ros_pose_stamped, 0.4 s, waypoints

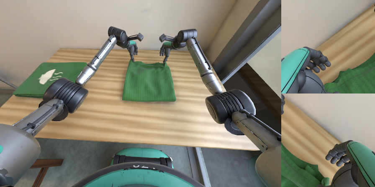R 716 -116 866, 4 14 -99, 98 18 6, 57, tips 15 11 124, 21 83 125, 4 83 125, -13 84 122, -28 85 109. L 718 77 867, 4 -14 -99, -99 16 -6, 58, tips 15 -10 124, 21 -83 126, 4 -83 125, -13 -84 121, -27 -85 110. Base. Head 3 46. Camera 149 4 1248, 57 4 -82, 5 -100 -1
right_pose: {position: {x: 0.7162, y: -0.1158, z: 0.8661}, orientation: {x: -0.637, y: -0.767, z: -0.068, w: 0.031}}
right_gripper: {position: 0.0573}
right_thumb: {thumb_x: 0.0153, thumb_y: 0.0107, thumb_z: 0.1241}
right_index: {index_x: 0.0209, index_y: 0.0832, index_z: 0.1253}
right_middle: {middle_x: 0.0040, middle_y: 0.0827, middle_z: 0.1253}
right_ring: {ring_x: -0.0126, ring_y: 0.0836, ring_z: 0.1218}
right_little: {little_x: -0.0275, little_y: 0.0850, little_z: 0.1089}
left_pose: {position: {x: 0.7184, y: 0.0775, z: 0.8674}, orientation: {x: 0.646, y: -0.760, z: 0.066, w: 0.029}}
left_gripper: {position: 0.0577}
left_thumb: {thumb_x: 0.0150, thumb_y: -0.0103, thumb_z: 0.1244}
left_index: {index_x: 0.0209, index_y: -0.0831, index_z: 0.1255}
left_middle: {middle_x: 0.0042, middle_y: -0.0829, middle_z: 0.1251}
left_ring: {ring_x: -0.0127, ring_y: -0.0836, ring_z: 0.1214}
left_little: {little_x: -0.0274, little_y: -0.0850, little_z: 0.1096}
base: {forward: 0.0000, left: 0.0000, turn_left: 0.000}
head: {pan: 0.051, tilt: 0.798}

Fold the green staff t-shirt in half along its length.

right_pose: {position: {x: 0.7190, y: -0.1171, z: 0.8622}, orientation: {x: -0.646, y: -0.761, z: -0.047, w: 0.041}}
right_gripper: {position: 0.0627}
right_thumb: {thumb_x: 0.0153, thumb_y: 0.0077, thumb_z: 0.1241}
right_index: {index_x: 0.0209, index_y: 0.0852, index_z: 0.1253}
right_middle: {middle_x: 0.0040, middle_y: 0.0857, middle_z: 0.1252}
right_ring: {ring_x: -0.0126, ring_y: 0.0856, ring_z: 0.1218}
right_little: {little_x: -0.0274, little_y: 0.0885, little_z: 0.1091}
left_pose: {position: {x: 0.7217, y: 0.0790, z: 0.8630}, orientation: {x: 0.651, y: -0.757, z: 0.045, w: 0.043}}
left_gripper: {position: 0.0619}
left_thumb: {thumb_x: 0.0150, thumb_y: -0.0083, thumb_z: 0.1244}
left_index: {index_x: 0.0209, index_y: -0.0851, index_z: 0.1255}
left_middle: {middle_x: 0.0042, middle_y: -0.0859, middle_z: 0.1251}
left_ring: {ring_x: -0.0127, ring_y: -0.0856, ring_z: 0.1214}
left_little: {little_x: -0.0274, little_y: -0.0880, little_z: 0.1096}
base: {forward: 0.0001, left: 0.0000, turn_left: 0.000}
